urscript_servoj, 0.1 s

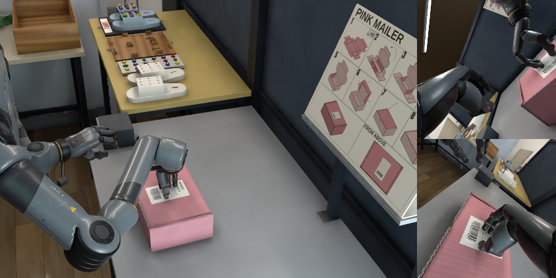R joints 36 44 -52 111 68 -59 -23, 492 -24 101, 1 -1 -100, 16 99 -1, 26, tips 16 26 124, 25 68 124, 6 68 125, -14 68 121. L joints -3 37 -74 125 -76 -97 75, 359 115 177, 62 43 -66, -72 -2 -69, 23, tips 16 -27 124, 25 -67 124, 6 -67 124, -14 -67 121. Torso joints 719. Base. Camera 227 -1181 1053, 27 79 -55, 95 -32 1
servoj([0.6263, 0.7767, -0.9048, 1.9436, 1.1914, -1.0385, -0.3960]) # right
rq_move(187) # right
set_thumb([0.016, 0.026, 0.124]) # right
set_index([0.025, 0.068, 0.124]) # right
set_middle([0.006, 0.068, 0.125]) # right
set_ring([-0.014, 0.068, 0.121]) # right
servoj([-0.0438, 0.6465, -1.2829, 2.1862, -1.3258, -1.6852, 1.3061]) # left
rq_move(193) # left
set_thumb([0.016, -0.027, 0.124]) # left
set_index([0.025, -0.067, 0.124]) # left
set_middle([0.006, -0.067, 0.124]) # left
set_ring([-0.014, -0.067, 0.121]) # left
set_torso([0.719])
set_base([0.000, 0.000, 0.0000])

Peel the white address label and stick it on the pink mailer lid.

servoj([0.6085, 0.8087, -0.8907, 2.0167, 1.1815, -1.0509, -0.3570]) # right
set_thumb([0.017, 0.026, 0.124]) # right
set_index([0.026, 0.068, 0.124]) # right
servoj([-0.0445, 0.6457, -1.2855, 2.1871, -1.3302, -1.6878, 1.3043]) # left
rq_move(192) # left
set_thumb([0.016, -0.026, 0.123]) # left
set_middle([0.006, -0.066, 0.125]) # left
set_ring([-0.015, -0.068, 0.122]) # left
